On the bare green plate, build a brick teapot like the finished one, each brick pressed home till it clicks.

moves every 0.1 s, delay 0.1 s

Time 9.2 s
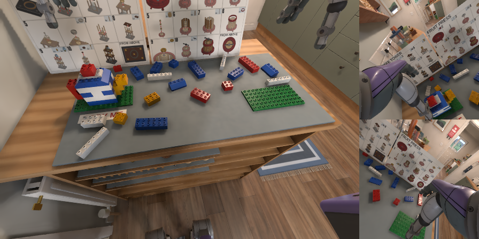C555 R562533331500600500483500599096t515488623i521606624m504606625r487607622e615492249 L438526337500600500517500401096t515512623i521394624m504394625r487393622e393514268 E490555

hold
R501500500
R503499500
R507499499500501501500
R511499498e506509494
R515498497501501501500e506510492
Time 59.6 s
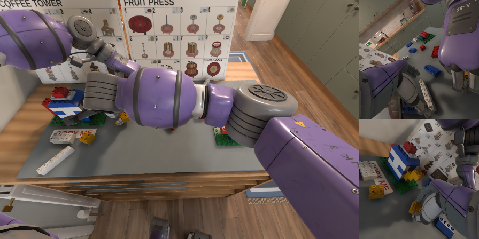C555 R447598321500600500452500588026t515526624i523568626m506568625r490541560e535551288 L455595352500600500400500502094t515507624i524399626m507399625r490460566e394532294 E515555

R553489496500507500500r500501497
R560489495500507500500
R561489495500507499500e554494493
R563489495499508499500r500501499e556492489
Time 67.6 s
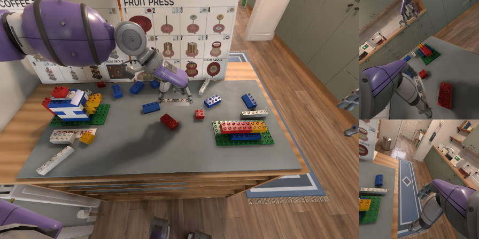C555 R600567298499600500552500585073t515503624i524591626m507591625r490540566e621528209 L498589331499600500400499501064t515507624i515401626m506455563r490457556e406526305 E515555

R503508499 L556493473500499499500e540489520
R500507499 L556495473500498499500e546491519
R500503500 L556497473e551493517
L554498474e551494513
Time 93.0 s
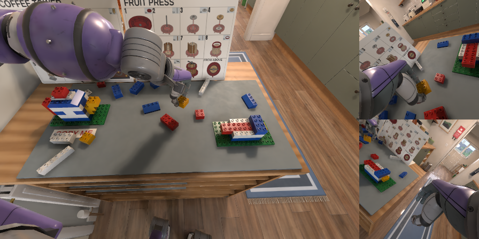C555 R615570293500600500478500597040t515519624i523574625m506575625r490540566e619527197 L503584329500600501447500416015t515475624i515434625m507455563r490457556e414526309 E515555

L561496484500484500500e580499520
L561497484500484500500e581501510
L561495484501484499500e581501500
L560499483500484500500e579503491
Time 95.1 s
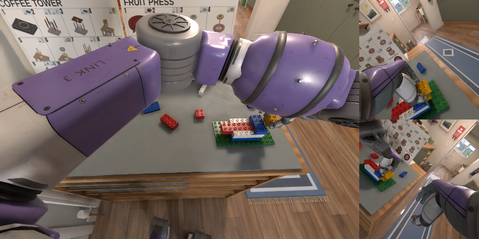C555 R615570293500600500478500597040t515519624i523574625m506575625r490540566e619527196 L567588311501600500502499400015t515475624i515434625m507455563r490457556e494532305 E515555

L499507500
L499505500
L500504500
L500503500
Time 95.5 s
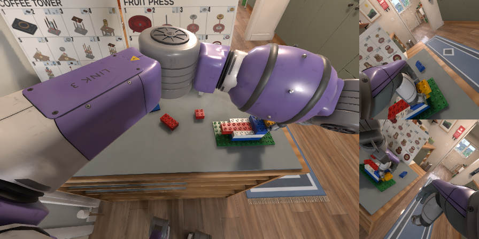C555 R615569293500600500478500597040t515519624i523574625m506575625r490540566e619527196 L567591311501600500503500400015t515475624i515434625m507455563r490457556e494536304 E515555

hold
hold
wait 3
L500504500
L500506500
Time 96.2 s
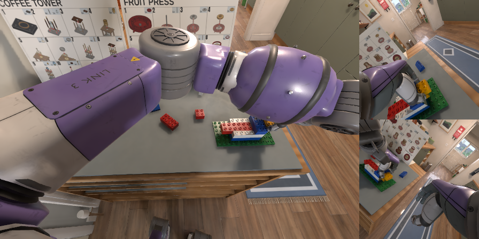C555 R615569293500600500478500597040t515519624i523574625m506575625r490540566e619527197 L567591311501600500503500400015t515475624i515434625m507455563r490457556e494536304 E515555

L500506500
L500506500
hold
hold
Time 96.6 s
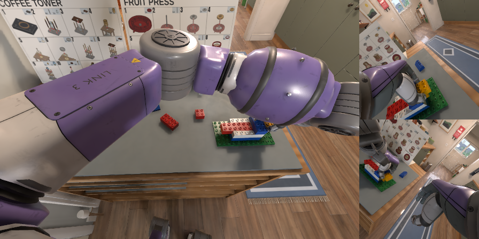C555 R615569293500600500478500597040t515519624i523574625m506575625r490540566e619527197 L567592311501600500503500400015t515475624i515434625m507455563r490457556e494537304 E515555

L500503500t501486497i502513497
L500500500t501495499i501504499
Lt500501500i500499500
Lt500501500i500499500
Lt500502500i500499500
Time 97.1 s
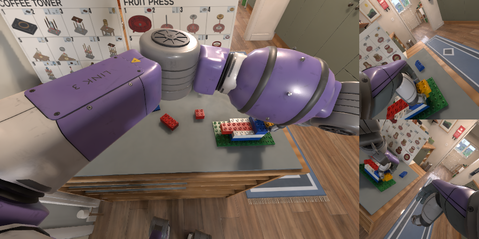C555 R615569293500600500478500597040t515519624i523574625m506575625r490540566e619527197 L567592311501600500503500400018t515476624i515432625m507455563r490457556e494537304 E515555

L500500500t500502500i500498500
Lt500505500i500494500m500500502r500501502
Lm500501506r500501505
Lr500502506
L500498500m500500506r500502506
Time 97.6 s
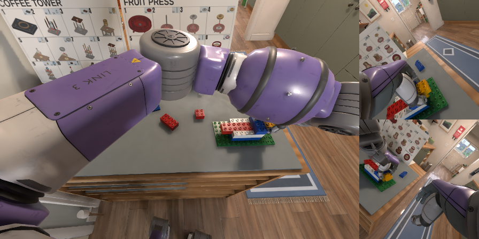C555 R615569293500600500478500597040t515519624i523574625m506575625r490540566e619527196 L567592311501600500503500400025t515481624i515426625m507456567r490459559e494537304 E515555

L500492500m499500506r500501505
L500485500r500500504
L500480500
L500479500m500500501
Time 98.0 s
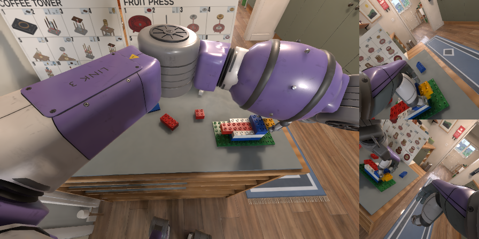C555 R615569293500600500478500597040t515519624i523574625m506575625r490540566e619527196 L567588311501600500503500400026t515482624i515425625m506457573r490460565e494535304 E515555

L500487500t500499500
hold
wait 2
Lt500501500i500498500m500500501
Lt500508501i501491501m500499510
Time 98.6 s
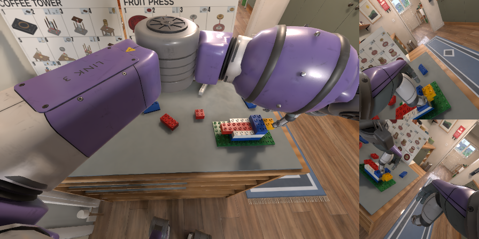C555 R615569293500600500478500597040t515519624i523574625m506575625r490540566e619527196 L567583311501600500503500400025t515481624i515425625m506457574r490460566e494533305 E515555

Lt500518501i503481501m499486535
Lt500526500i507475500m498463547
Lt500523498i506479498m501442538
Li506489497m501456516
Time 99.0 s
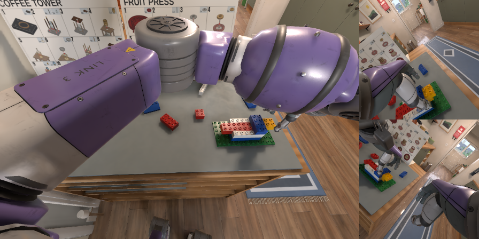C555 R615569293500600500478500597040t515519624i523574625m506575625r490540566e619527196 L567583311501600500503500400047t515493625i517411627m505452599r490460566e494533305 E515555

Lm502473502
Lt500502499m501489499
hold
L498499501t500495501i500503500m500509500
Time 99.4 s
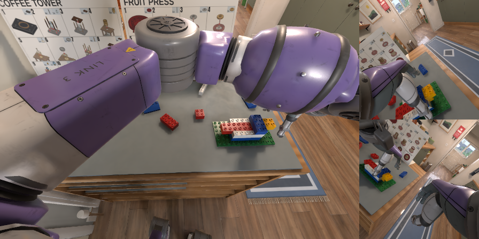C555 R615569293500600500478500597040t515519624i523574625m506575625r490540566e619527196 L567583311501600500503500400096t515511623i524398626m506396625r490460566e494533305 E515555

L494499502500502500500t500490501i500508500m500512500e495495504
L485498506500505500500i500508499m500512500
L472498511500509500500t500493500m500505500
L460498515500512500500t500494500i500499499m500503500
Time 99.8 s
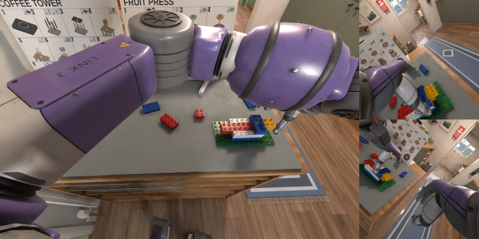C555 R615570293500600500478500597040t515519624i523574625m506575625r490540566e619527197 L564583312501600500499500400081t515503624i523407627m506406625r490460566e490531307 E515555

L451498516500515500500t500496501i500499500e440495523
L446498515500516500500t500491501i500504500m500505500r500500499e432494519
L445498514499517500500t500499500i500502500m500501500r500500501e428495513
L445499512499517501500m500499500r500500501e429497505
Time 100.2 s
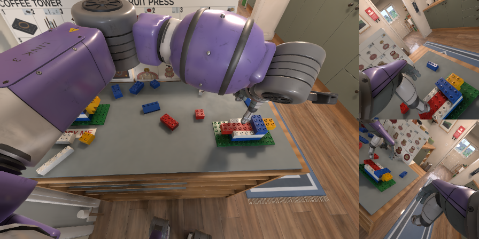C555 R615570293500600500478500597040t515519624i523574625m506575625r490540566e619527196 L544582319501600500478501402073t515497625i523408625m506410625r490460566e465530317 E515555

L445500510500516501500r500500501e427498498
L445500508500516500500e427498490
L444502507499516501500e426499483
L444501505499516501500e428499474
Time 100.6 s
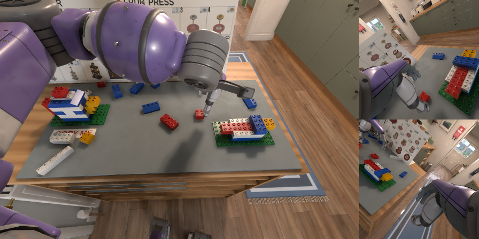C555 R615570293500600500478500597040t515519624i523574625m506575625r490540566e619528196 L523582323501600500457501410073t515497624i524409625m506409625r490460567e433529316 E515555

L443501504500516500500e430498465
L443503501500516500500e434498458
L442504499500516501500
L441503498500516501500
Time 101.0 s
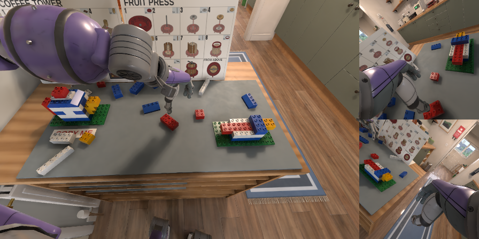C555 R615570293500600500478500597040t515519624i523574625m506575625r490540566e619527196 L495583325501600500433500425073t515497624i524409625m506409625r490460567e402528302 E515555

L441504496499516500500
L440506494500517500500
L441506493500517501500
L440506491500517501500
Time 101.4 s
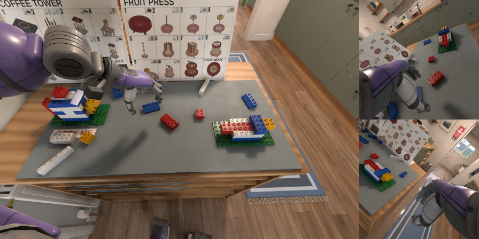C555 R615570293500600500478500597040t515519624i523574625m506575625r490540566e619527197 L469584323501600500417501444073t515497624i524409625m506409625r490460567e381529277 E515555

L438507489500517501500
L437507486500517501500e487502454
L439507484499517500500e492504462
L437507483499517500500e495504466
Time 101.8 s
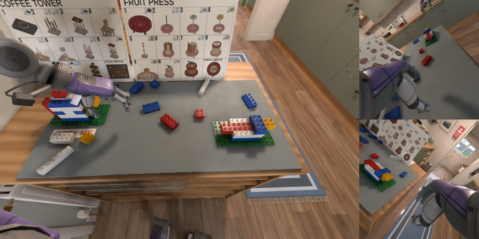C555 R615569293500600500478500597040t515519624i523574625m506575625r490540566e619527196 L442587318500600500406500466073t515497624i524409625m506409625r490460567e373529255 E515555

L436507481500517501500e498502472
L438509479500517501500e499503477
L443508479499516501500e500503485
L455507484499513501500
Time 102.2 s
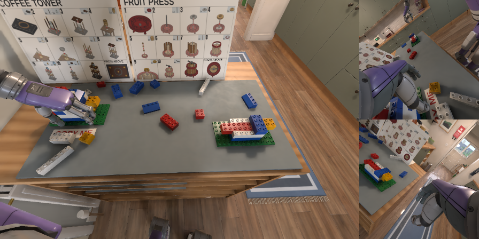C555 R615569293500600500478500597040t515519624i523574625m506575625r490540566e619527196 L415590310501600501401501490073t515497624i524409625m506409625r490460567e372530241 E515555

L472507490499508502500
L486509494499504502500
L495511498499502501500
L499509500
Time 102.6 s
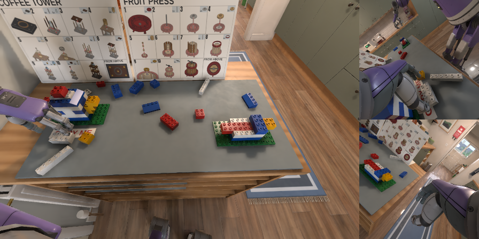C555 R615569293500600500478500597040t515519624i523574625m506575625r490540566e619527196 L401593305501600500400501502073t515497624i524409625m506409625r490460567e372530238 E515555

L500505500
hold
hold
hold
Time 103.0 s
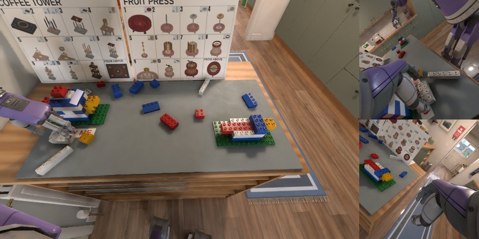C555 R615569293500600500478500597040t515519624i523574625m506575625r490540566e619527196 L401595305500600500400500503073t515497624i524409625m506409625r490460567e372530239 E515555

hold
L501508500
L501515500t500497500i500502500m500503500
L500516500t500495500i500505500m500505500
L500514500t500495500m500505500
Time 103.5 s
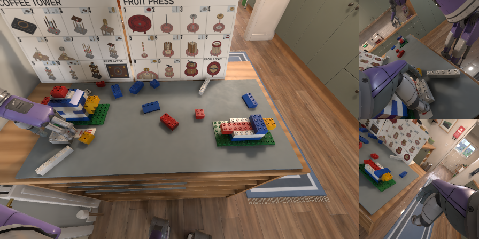C555 R615569293500600500478500597040t515519624i523574625m506575625r490540566e619527196 L401599305500600500400500503072t515497624i524409625m506410625r490460567e372530240 E515555

L500508500t500495500i500505500m500505500
Lt500495500i500505500m500505500
L500500500t500495500i500505500m500505500
Lt500497500i500501500m500501500
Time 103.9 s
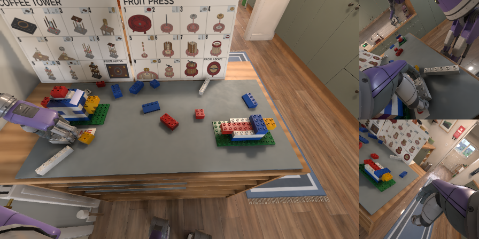C555 R615569293500600500478500597040t515519624i523574625m506575625r490540566e619527196 L401603305500600500400500503061t515492624i524416625m506416625r490460567e372530241 E515555

Lt500489500i500503500m500504499r500500498
Lt501482499i500507500m500507499r500500497
Lt501480498i499509499m500509498r500500497
Lt501480497i499510499m500510498r500500497
L500499500r500500497
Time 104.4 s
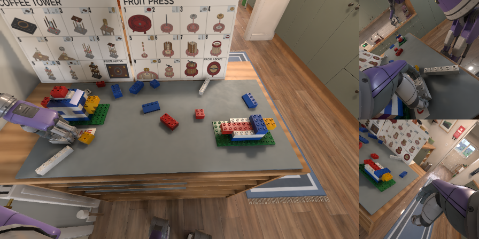C555 R615569293500600500478500597040t515519624i523574625m506575625r490540566e619527196 L401603305500600500400500503059t515490625i524416625m507416625r490460564e372530241 E515555

L500492500r500500497
L503484501t501480498r500500497
L512483505500497500500
L524486510500493500500r500499497
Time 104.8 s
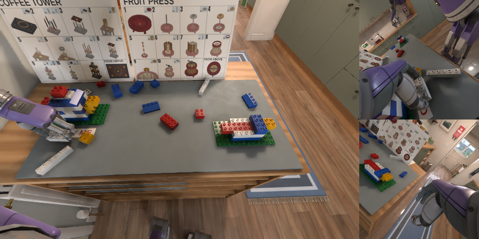C555 R615569293500600500478500597040t515519624i523574625m506575625r490540566e619527196 L402598305500600500400500502059t515490624i523416625m507416625r490460560e372530240 E515555

L541488516500489500500e500500509
L556490521500485500500e500501516
L563491523501482500500r500499498e501500522
L566491521501481500500
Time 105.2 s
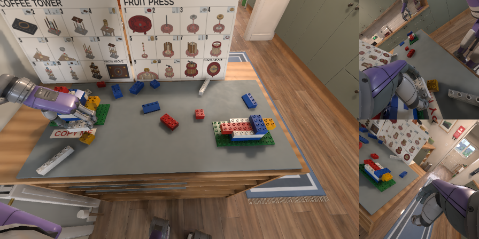C555 R615570293500600500478500597040t515519624i523574625m506575625r490540566e619528197 L422594313499600500401499484059t515490624i524416625m507416625r490459557e372530244 E515555

L565491518500481500500
L564491516500481499500
L563492514501482499500
L563492512501482499500
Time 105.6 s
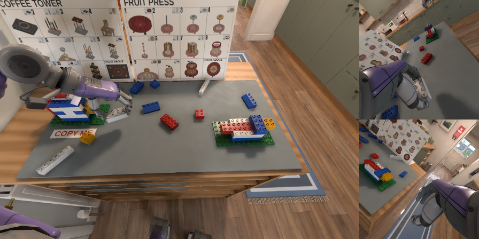C555 R615570293500600500478500597040t515519624i523574625m506575625r490540566e619527197 L450590320499600499410499457059t515490624i524416625m507416625r490458556e374529260 E515555

L564491510501481499500
L563491507501481500500
L563492505501480500500e544498563
L561492503500480499500e553496560
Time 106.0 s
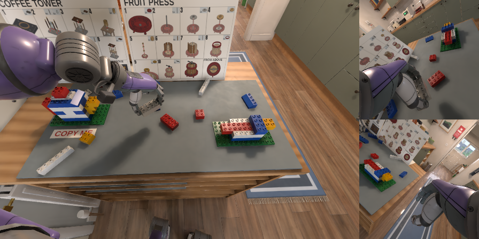C555 R615570293500600500478500597040t515519624i523574625m506575625r490540566e619527197 L477586324499600500425499434059t515490624i524416625m507416625r490458556e385530283 E515555

L560492500500481499500e561497555
L559494498500481499500
L559496495501481500500
L558496493501481500500e579500532
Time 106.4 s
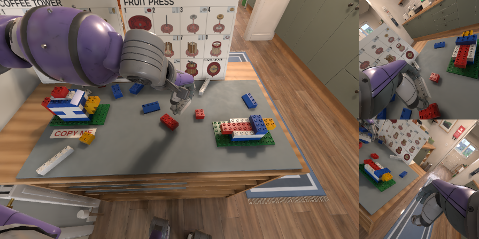C555 R615569293500600500478500597040t515519624i523574625m506575625r490540566e619527196 L503583324499600499448499415059t515490624i524416625m507416625r490458556e411528308 E515555

L557496490500481500500e578499523
L557497488500482499500e579501513
L556498485500482500500e579503504
L555498483501482500500e578503495
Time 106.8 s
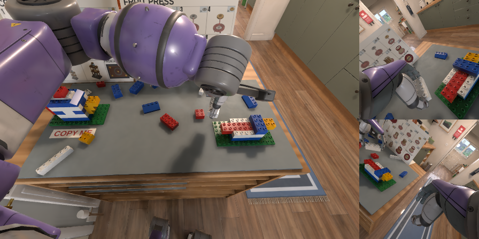C555 R615569293500600500478500597040t515519624i523574625m506575625r490540566e619527196 L528582319499600499474499403059t515490624i524416625m507416625r490458556e445529318 E515555

L551500481500483500500e569501489
L546501481500485500500e562497484
L533500486501489499500e543497486
L519501492501494499500
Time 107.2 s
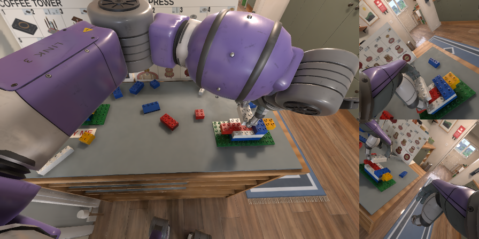C555 R615570293500600500478500597040t515519624i523574625m506575625r490540566e619527197 L549582312499600499498499400059t515490624i524416625m507416625r490458556e476529314 E515555

L507505497500497500500
L501508499
L500507500
R500500500 L500503500500501499500
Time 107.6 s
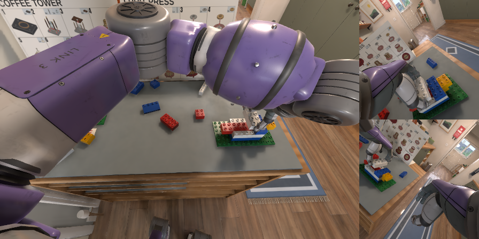C555 R615569293500600500478500597040t515519624i523574625m506575625r490540566e619527196 L553584310499600500503500400059t515490624i524416625m507416625r490458556e483530311 E515555

L500500500
hold
hold
L500503500
L499507500500499500500t502480498m499510499r500499500
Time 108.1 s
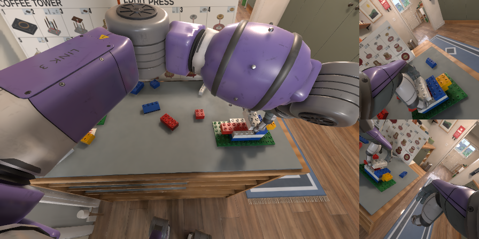C555 R615569293500600500478500597040t515519624i523574625m506575625r490540566e619527197 L553584310500600500502500400059t515490624i524416625m507416625r490458556e482531311 E515555

L499511500
L500513500
L501511500
L502507500
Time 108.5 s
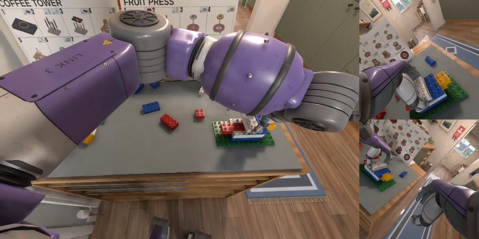C555 R615569293500600500478500597040t515519624i523574625m506575625r490540566e619527197 L552589310500600500503500400058t516490624i523416625m506417625r490457556e483533311 E515555

L501505500
L500505500
L500503500
hold
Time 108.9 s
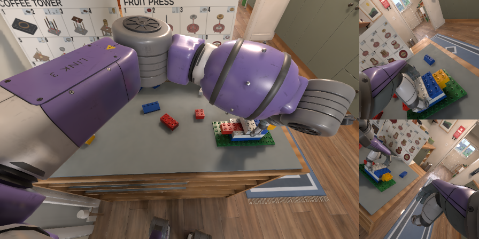C555 R615569293500600500478500597040t515519624i523574625m506575625r490540566e619527197 L553591310500600500503500400058t515490624i523417625m506417625r490457556e483535311 E515555

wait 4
L500504500t502469495i499515499m500515497r500500501
L500507500t504459489i499521497m500520495
L500511500500500500500t504458489m500520495e499513499
L500515500t504456488i499522497m499521495r500500499e499518498
L500517500
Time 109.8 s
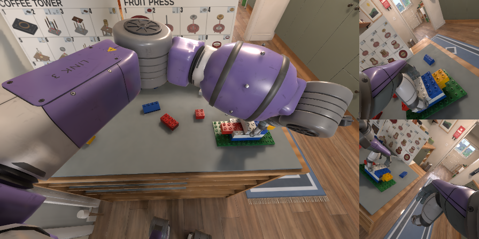C555 R615569293500600500478500597040t515519624i523574625m506575625r490540566e620527197 L553592311500600500503500400057t515489624i524417625m506417625r490457557e483537311 E515555

L500517500
L500517500
hold
hold
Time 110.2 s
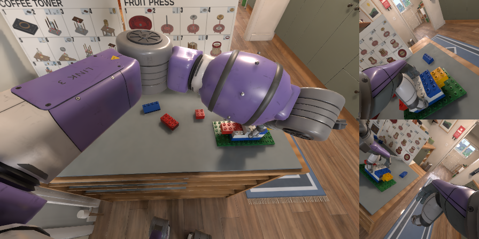C555 R615570293500600500478500597040t515519624i523574625m506575625r490540566e620528197 L553595311501600501503501400057t514489624i524418625m505418625r490457555e483540310 E515555

L499500500t503466493i498516498m500516497
L499492500t501488499i499506500m500506499
L500491500t500501500i500499500m499500500
Lt500501500m500499500
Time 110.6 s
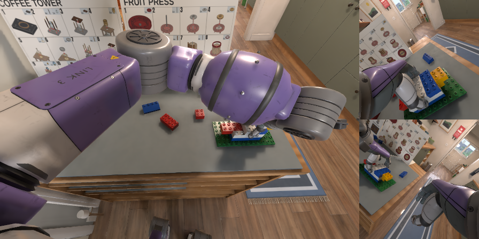C555 R615570293500600500478500597040t515519624i523574625m506575625r490540566e619527196 L553593310500600500503500400058t515490624i524417625m505417625r490457555e482539310 E515555

Lt500501500i500498500m500498500
L500499500t500501500i500498500m500498500
Lt500505500i500495500m500495500r500501502
Lt500508499i500493500m501492500r500501505
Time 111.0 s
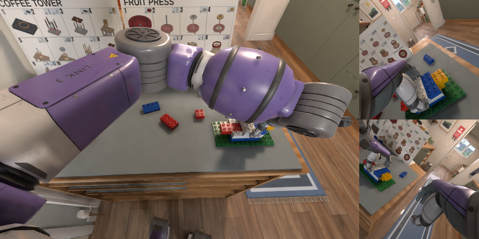C555 R615569293500600500478500597040t515519624i523574625m506575625r490540566e619527197 L553592310500600500503500400063t515493624i524415625m505415625r490457555e483538310 E515555

Lt500505500i500495500m501495500r500502507
L500498500t500501500i500498500m501499500r500502506
L500488500r500501505
L499479500
